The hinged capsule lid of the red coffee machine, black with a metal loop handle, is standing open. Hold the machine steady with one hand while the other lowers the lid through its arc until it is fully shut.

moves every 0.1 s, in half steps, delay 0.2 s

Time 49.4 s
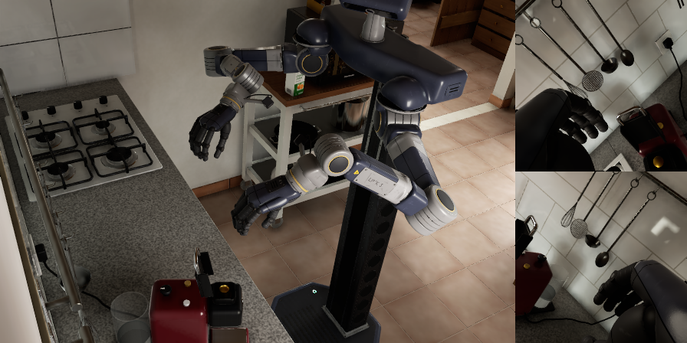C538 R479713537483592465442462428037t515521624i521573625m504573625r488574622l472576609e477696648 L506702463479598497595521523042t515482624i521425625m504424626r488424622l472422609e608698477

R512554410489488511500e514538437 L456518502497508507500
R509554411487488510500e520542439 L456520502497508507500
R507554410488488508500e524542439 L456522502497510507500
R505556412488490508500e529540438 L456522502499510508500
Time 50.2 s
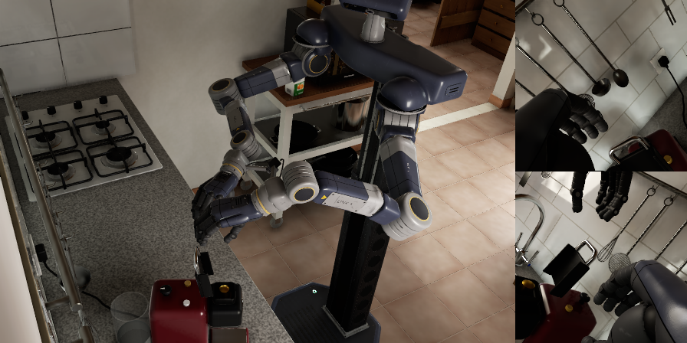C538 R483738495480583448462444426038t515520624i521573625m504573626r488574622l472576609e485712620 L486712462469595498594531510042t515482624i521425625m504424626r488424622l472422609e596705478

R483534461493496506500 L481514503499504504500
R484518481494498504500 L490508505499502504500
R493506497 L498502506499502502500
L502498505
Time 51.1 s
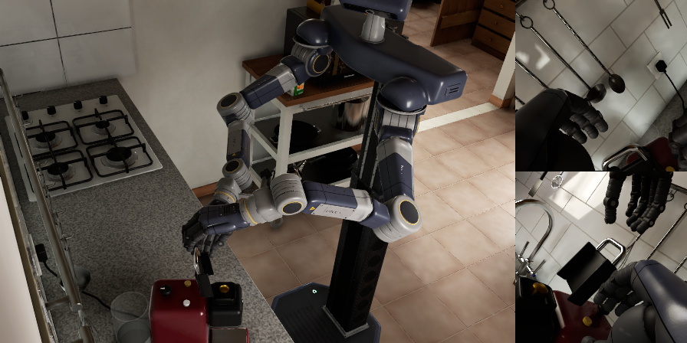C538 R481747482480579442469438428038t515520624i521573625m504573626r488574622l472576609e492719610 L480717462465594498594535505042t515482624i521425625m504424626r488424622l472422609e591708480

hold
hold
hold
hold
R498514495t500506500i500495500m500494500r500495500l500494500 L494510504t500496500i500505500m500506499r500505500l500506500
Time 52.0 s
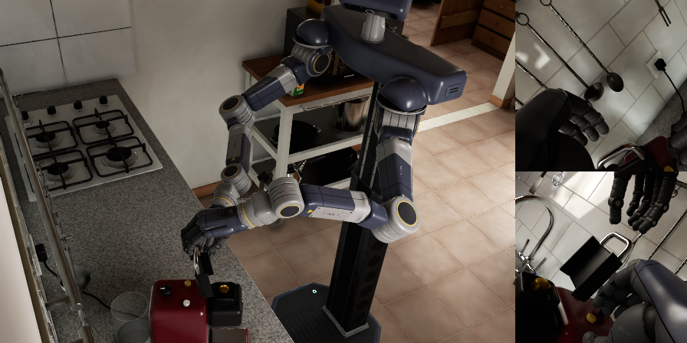C538 R480751480479579442469438428022t515528625i521566626m504565626r487566622l472568609e494721608 L479720462466594498594534505034t515478624i521429625m504429625r488428622l472427609e591710480

R497530490t500501500i500498500 L494522504t500497500i500505500m500504500r500505500l500505500
R498524495t500506498i500494499m500495499 L496512505t500497500i500505500m500504500r500505500l500505500
R499518497t501510497i500493498m500495499 L498506506t500496500i500505500m500504500r500505500l500505500
R500518500r500495500l500496500 Li500505500m500504500r500505500l500504500
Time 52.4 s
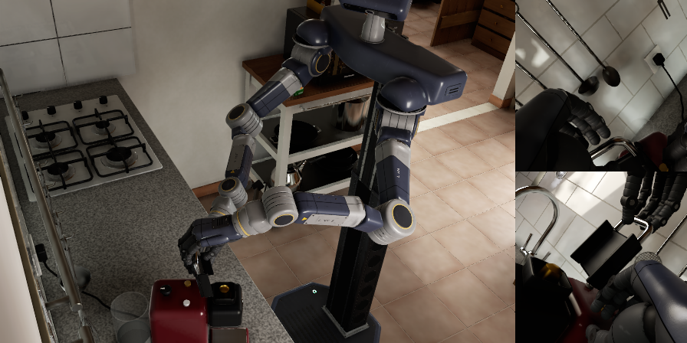C538 R478759476480579442469438428013t515533624i521562625m504561625r488561622l472562609e500724603 L476726461466594498594534506026t515475624i521435625m504434625r488434622l472433609e589712481

R500522500t501503499i500499500m500497500 L499502502t500496500i500505500m500504500r500505500l500504500
Ri500501501 Lt500496500i500505500m500504500r500505500l500504500
R498522499503500497500 L497502497500500500500t500496500i500505500m500504500r500505500l500504500
Lt499496500i500506500m500504500r500500499l500504500
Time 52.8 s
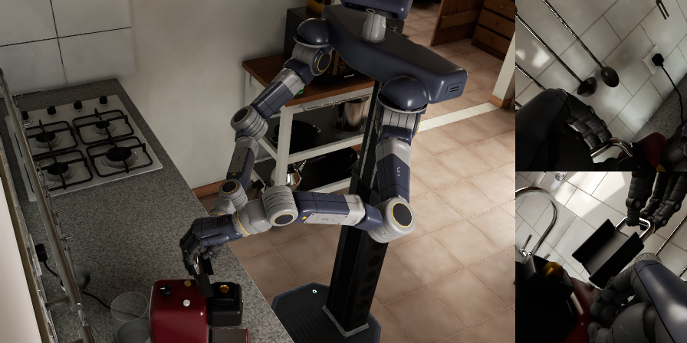C538 R478760476479578441470437428008t515536623i521558624m504562625r487558622l472558609e504727602 L476726463466594498594534506017t515471624i521440626m504439625r488440622l472438609e589713482

Lt499496500i500506500m500504500r500499500l500504500
Lt500496500i500506499m500504500r500498500l500504500
Lt500496500i500501499m500505500l501504500
L499502497t500499500m500505500
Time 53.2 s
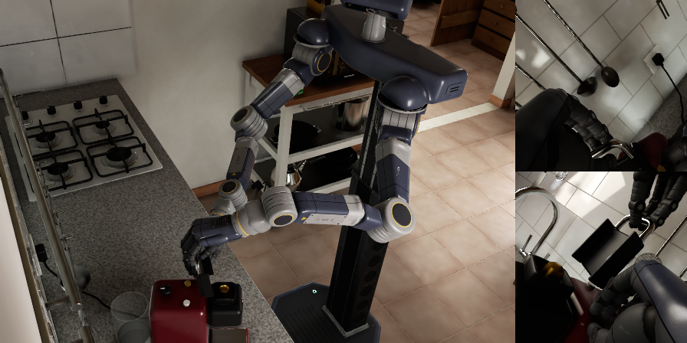C538 R478759476479578441470437428009t515536623i521559625m504561625r487557622l472558609e503727602 L476726462466594498594534506007t515467624i521446626m504444625r488441622l472443609e588713482

L498502495t500495499i500504499m500500499r500501500l500505500
Lt501489496i499508497m500501498r500502499
L499500497t502483494i499511497m500501498r500503499l500503500
Lm500502499
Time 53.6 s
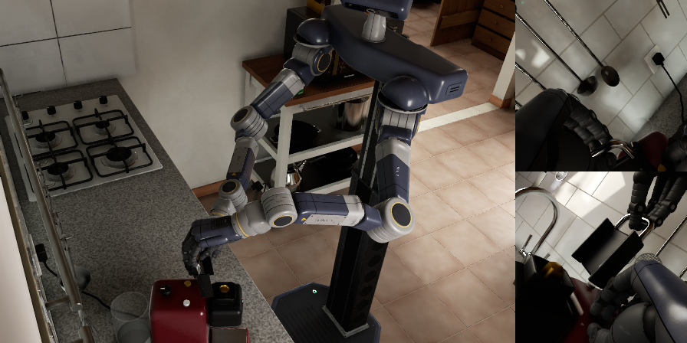C538 R478759476479578441470437428009t515536623i521559625m504561625r487557622l472558609e503727602 L476727462466594498594534506003t515465624i521448625m504447625r488441622l472448609e588713482

Lm500503499
L503498499499500502500i499510496l500501500
L511496500500500506500
L523496501498500510500t501486495i499511496e532516502
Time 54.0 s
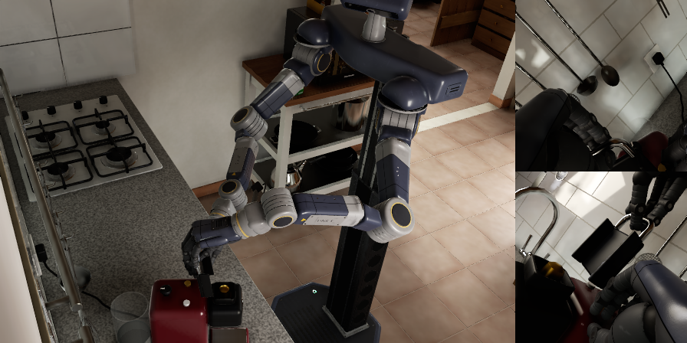C538 R478759476479578441470437428009t515535623i521559625m504561625r487557622l472558609e503727602 L476727462466594498594534506000t515463624i521448626m504448624r488444621l472450609e588713482

L536498501499500514500
L549502502499502519500
L558508501499502525500
L561516503500500528500
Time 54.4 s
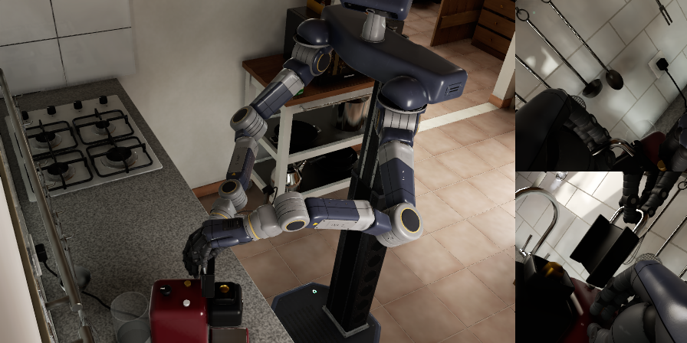C538 R478759476479578441470437428009t515535623i521559625m504561625r487557622l472558609e503727602 L482727462457590497590543505000t515463624i521449626m504448624r488444621l472451609e595717483

L563522503499500530500
L561530503499500530500
L557538503499500530500e538570579
L553544502497500529500
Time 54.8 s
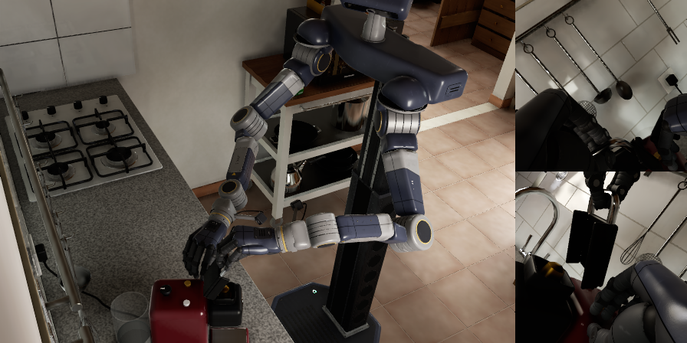C538 R478759476479578441470437428009t515535623i521559625m504561625r487557622l472558609e503727602 L494730463439579496579561505000t515463624i521449626m504449624r488444621l472451609e608734493

L547548501497500529500
L539550500498502527500t500485495m500501500
L532552502499502523500
L525550501500502522500
